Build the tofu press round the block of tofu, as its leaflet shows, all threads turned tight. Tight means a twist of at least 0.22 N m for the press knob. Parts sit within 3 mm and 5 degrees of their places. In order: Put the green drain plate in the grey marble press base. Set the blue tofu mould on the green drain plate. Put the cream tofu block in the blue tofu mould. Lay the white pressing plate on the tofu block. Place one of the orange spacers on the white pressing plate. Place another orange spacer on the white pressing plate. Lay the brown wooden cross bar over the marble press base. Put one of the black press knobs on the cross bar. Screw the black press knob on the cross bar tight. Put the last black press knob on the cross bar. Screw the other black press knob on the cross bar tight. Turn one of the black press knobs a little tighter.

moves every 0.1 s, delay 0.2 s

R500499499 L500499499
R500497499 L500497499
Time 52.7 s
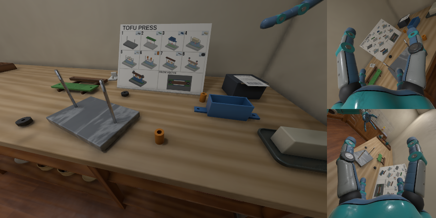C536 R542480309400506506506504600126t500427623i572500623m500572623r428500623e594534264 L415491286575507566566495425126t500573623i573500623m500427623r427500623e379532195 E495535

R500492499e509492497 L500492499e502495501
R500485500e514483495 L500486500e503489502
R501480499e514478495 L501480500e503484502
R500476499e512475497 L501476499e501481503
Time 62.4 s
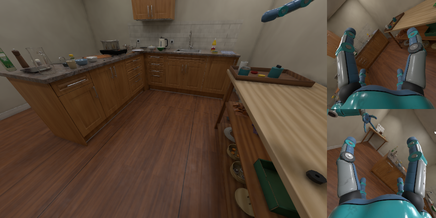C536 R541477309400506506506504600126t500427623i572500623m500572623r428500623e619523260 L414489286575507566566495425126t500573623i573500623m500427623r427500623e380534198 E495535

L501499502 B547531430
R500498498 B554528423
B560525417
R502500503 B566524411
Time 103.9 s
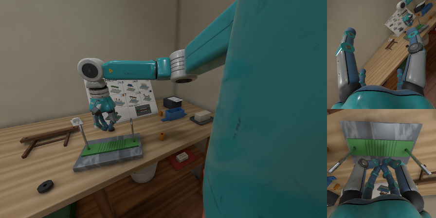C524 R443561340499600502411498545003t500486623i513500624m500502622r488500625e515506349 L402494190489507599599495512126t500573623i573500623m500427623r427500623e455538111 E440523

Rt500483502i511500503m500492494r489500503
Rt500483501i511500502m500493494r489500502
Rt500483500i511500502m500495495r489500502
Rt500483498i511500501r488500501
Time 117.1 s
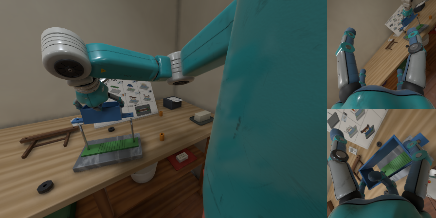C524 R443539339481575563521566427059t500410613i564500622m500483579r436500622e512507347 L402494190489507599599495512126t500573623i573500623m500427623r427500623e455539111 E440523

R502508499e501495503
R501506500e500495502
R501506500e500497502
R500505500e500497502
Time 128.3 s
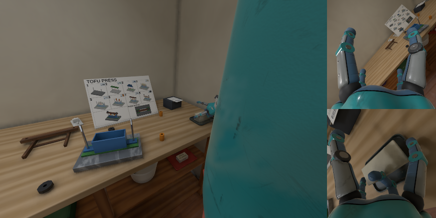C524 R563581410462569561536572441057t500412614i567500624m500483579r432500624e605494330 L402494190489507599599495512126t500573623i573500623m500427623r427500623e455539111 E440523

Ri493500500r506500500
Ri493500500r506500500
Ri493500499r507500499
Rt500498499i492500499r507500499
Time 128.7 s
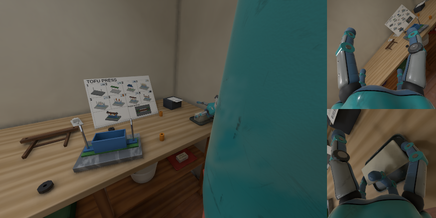C524 R563581410462569561536572441057t500412615i559500624m500483579r440500624e605494330 L402494190489507599599495512126t500573623i573500623m500427623r427500623e455539111 E440523

Ri491500499r507500499
Ri488500499r510500499
Ri485500500r514500500
Ri482500500
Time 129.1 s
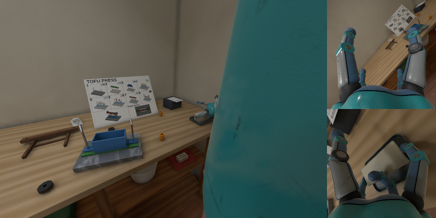C524 R563582410462569561536572441059t500410614i556500623m500483579r442500623e605494330 L402494190489507599599495512126t500573623i573500623m500427623r427500623e455539111 E440523

Ri479500500
hold
hold
hold
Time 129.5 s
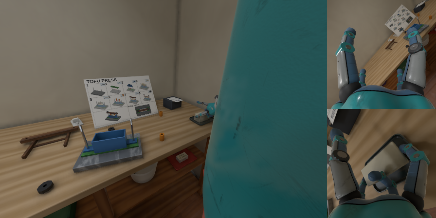C524 R563582410462569561536572441059t500410614i553500623m500483579r441500622e605494330 L402494190489507599599495512126t500573623i573500623m500427623r427500623e455539111 E440523

hold
R499489499
R499480499
R500475500
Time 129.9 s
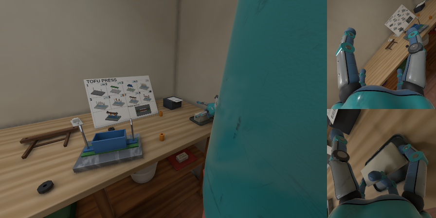C524 R563581410462569561536572441059t500410614i553500623m500483579r440500622e605493330 L402494190489507599599495512126t500573623i573500623m500427623r427500623e455539111 E440523

R501475500
R500479500
R500485500
R500491500
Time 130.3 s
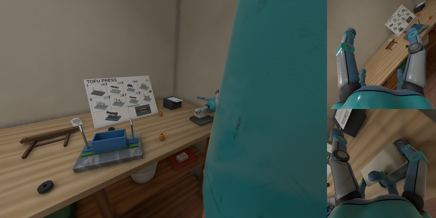C524 R563572410462569561536572441059t500410614i552500623m500483579r440500622e607485330 L402494190489507599599495512126t500573623i573500623m500427623r427500623e455539111 E440523

hold
hold
hold
hold
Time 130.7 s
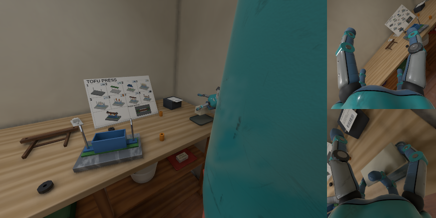C524 R563569410462569561536572441059t500410614i552500623m500483579r440500622e607483330 L402494190489507599599495512126t500573623i573500623m500427623r427500623e455539111 E440523

hold
R500499499
hold
hold
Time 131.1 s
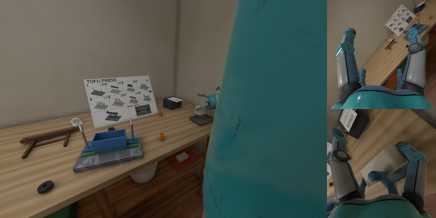C524 R563569410462569561536572441059t500410614i552500623m500483579r440500622e607484330 L402494190489507599599495512126t500573623i573500623m500427623r427500623e455539111 E440523

hold
R489492493
R476484485500501501500
R467478479500502500500
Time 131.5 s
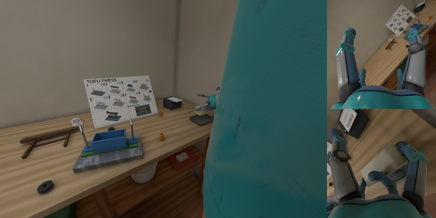C524 R562569410462569561536572441059t500410614i552500623m500483579r440500622e608484328 L402494190489507599599495512126t500573623i573500623m500427623r427500623e455539111 E440523

R462475476500502500500e508515486
R458474475500502500500e504514491
R457475475500503500500e499513498
R457475475500503501500
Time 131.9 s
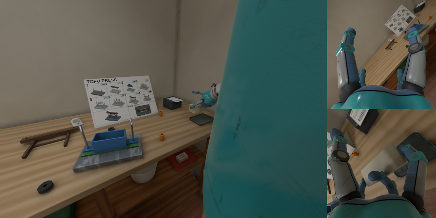C524 R545558399464570562534572440059t500410614i552500623m500483579r440500622e612490322 L402494190489507599599495512126t500573623i573500623m500427623r427500623e455539111 E440523

R458476475499502501500
R458477475499502500500
R457478474500503500500e481510520
R455479474500503501500e475509525
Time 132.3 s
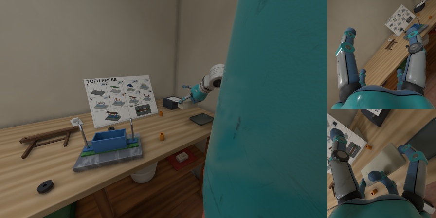C524 R528549390466570563532572438059t500410614i552500623m500483579r440500622e608496325 L402494190489507599599495512126t500573623i573500623m500427623r427500623e455538111 E440523

R456480474499503501500e470508528
R456481474499503500500e463509531
R456481473500503500500e457510532
R456482473500503500500e451514530
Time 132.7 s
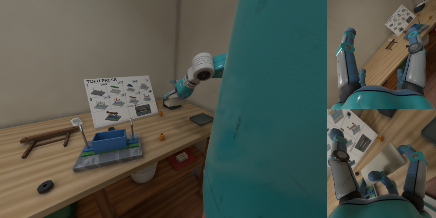C524 R509541378469570564528571436059t500410614i552500623m500483579r440500622e595500337 L402494190489507599599495512126t500573623i573500623m500427623r427500623e455539111 E440523

R455483473500503500500e444521526
R454486473499503501500e438519522
R453487473499503501500e434508522
R453489473e432499518
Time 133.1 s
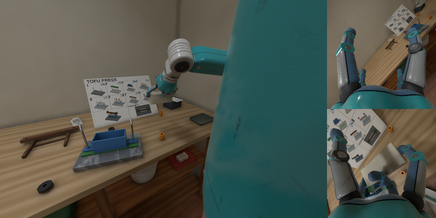C524 R490535366472570566526571435059t500410614i552500623m500483579r440500622e571507349 L402494190489507599599495512126t500573623i573500623m500427623r427500623e455538111 E440523

R453492472500502501500e432497512
R453496471500503501500e432494507
R454501471500503500500e433492501
R455509473500502500500e440492496
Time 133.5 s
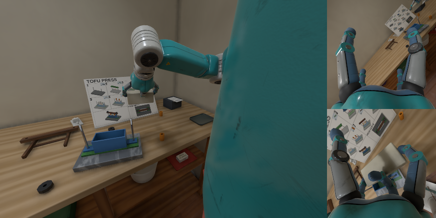C524 R470532354474570567522571434059t500410614i552500623m500483579r440500622e541506354 L402494190489507599599495512126t500573623i573500623m500427623r427500623e455539111 E440523

R458517475499502501500e448493492
R465528478e457494490
R472537483500501501500e466497489
R483538489500501501500e476498491
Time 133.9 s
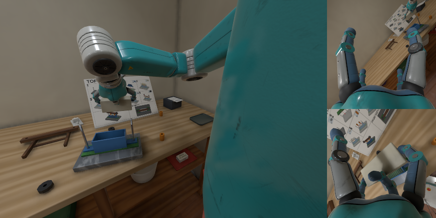C524 R449540341477570568520571433059t500410614i552500623m500483579r440500622e517503351 L402494190489507599599495512126t500573623i573500623m500427623r427500623e456539111 E440523

R492533494500501501500e485498494
R497523497e491498497
R500513499e496498499
R501505499499500500500
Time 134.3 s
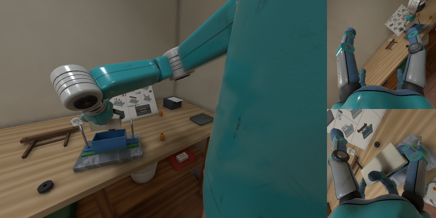C524 R444555338478570568518572433059t500410614i552500623m500483579r440500622e509503348 L402494190489507599599495512126t500573623i573500623m500427623r427500623e456539111 E440523

hold
hold
hold
hold
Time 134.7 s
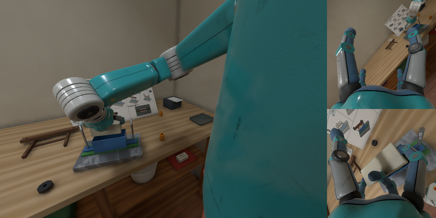C524 R444557338478570568518571432059t500410614i552500623m500483579r440500622e509503348 L402494190489507599599495512126t500573623i573500623m500427623r427500623e455539111 E440523

hold
R501497500
hold
hold
